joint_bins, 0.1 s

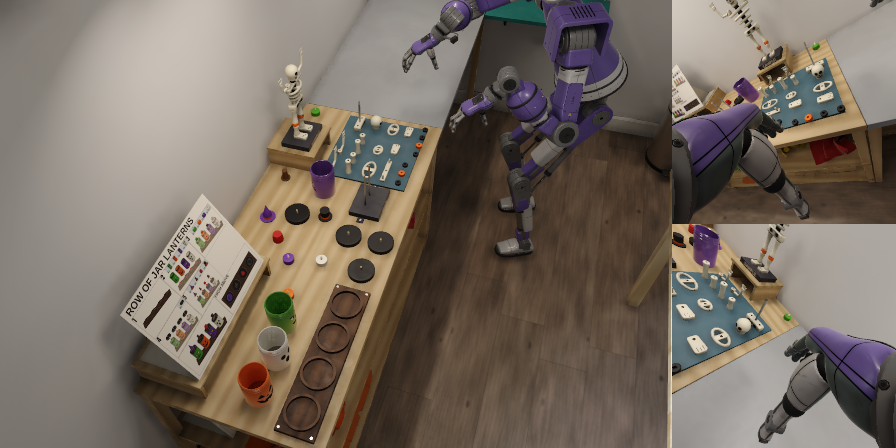R joints 74 30 -54 116 27 -97 58, 515 -74 180, 0 0 -100, 100 0 0, 96, tips 15 -12 123, 21 106 124, 4 106 125, -13 107 122. L joints 23 21 9 143 22 -103 12, 386 245 156, 0 0 -100, -100 0 0, 96, tips 15 12 123, 21 -106 124, 4 -106 125, -13 -107 122. Torso joints 436. Base. Camera 850 1826 1552, 2 -64 -77, -100 4 -6

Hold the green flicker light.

128 128 128 128 128 128 128 255 128 128 128 128 128 128 128 128 128 128 128 128 128 128 128 128 128 128 128 255 128 128 128 128 128 128 128 128 128 128 128 128 128 141 142 130
